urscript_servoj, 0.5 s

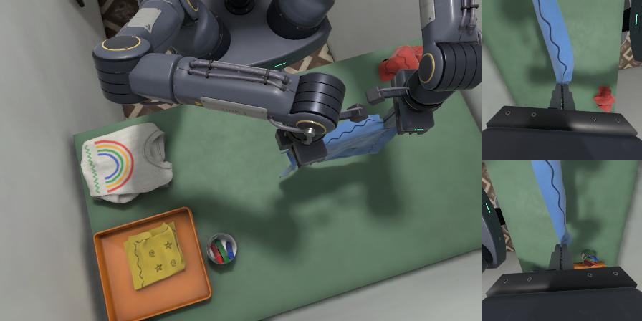R joints 4 50 67 73 -56 101 -33, 489 -37 298, 0 0 -100, 100 1 0, 2. L joints -24 25 -14 82 -14 79 -91, 486 176 289, -1 0 -100, -96 27 1, 2. Torso joints 495. Base. Camera 653 -196 984, -24 7 -97, 29 96 0
servoj([0.0751, 0.8791, 1.1657, 1.2693, -0.9814, 1.7646, -0.5841]) # right
rq_move(251) # right
servoj([-0.4254, 0.4321, -0.2496, 1.4226, -0.2457, 1.3794, -1.5895]) # left
rq_move(250) # left
set_torso([0.495])
set_base([0.000, 0.000, 0.0000])

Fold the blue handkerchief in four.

servoj([0.0973, 0.9326, 1.1198, 1.2829, -1.0212, 1.6917, -0.6069]) # right
rq_move(248) # right
servoj([-0.3628, 0.5206, -0.2334, 1.4667, -0.2451, 1.2327, -1.6568]) # left
rq_move(248) # left
